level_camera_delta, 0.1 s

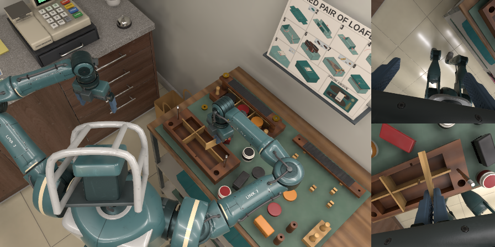R 120 1083 638, -2 100 -2, 50 -1 -86, 4. L -313 910 679, 0 100 0, 96 0 -28, 110. Base. Camera 1254, 0 83 55, 100 0 0

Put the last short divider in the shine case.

R465531515500486501496 L500500500 B500500500
